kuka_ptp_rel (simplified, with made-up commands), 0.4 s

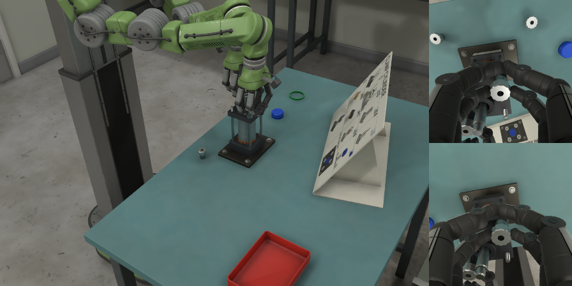R joints -16 28 52 23 134 128 -110, 619 -40 186, 0 0 -100, -16 -99 0, 0, tips 18 -8 142, 18 3 140, -18 18 146, -18 -18 146. L joints -21 6 54 58 107 162 28, 520 30 186, 0 1 -100, 18 98 1, 0, tips 19 8 143, 18 -3 141, -18 -18 146, -18 18 146. Torso joints 827. Base. Camera 1219 -993 935, -49 62 -61, 81 59 -5

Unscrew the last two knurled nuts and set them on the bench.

R: PTP_REL {A1 -0.52, A2 0.60, A3 2.45, A4 -4.78, A5 1.65, A6 -2.66, A7 -12.91}
R: SET_thumb({thumb_x 0.0, thumb_y -8.3, thumb_z 3.4})
R: SET_index({index_x 0.0, index_y 12.0, index_z 6.0})
R: SET_middle({middle_x 0.0, middle_y 12.2, middle_z 6.9})
R: SET_ring({ring_x 0.0, ring_y -11.6, ring_z 6.8})
L: PTP_REL {A1 -0.51, A2 1.60, A3 -2.88, A4 2.06, A5 -3.12, A6 3.24, A7 12.57}
L: SET_thumb({thumb_x 0.0, thumb_y 8.5, thumb_z 4.1})
L: SET_index({index_x 0.0, index_y -11.4, index_z 6.2})
L: SET_middle({middle_x 0.0, middle_y -11.9, middle_z 7.3})
L: SET_ring({ring_x 0.0, ring_y 12.2, ring_z 6.3})
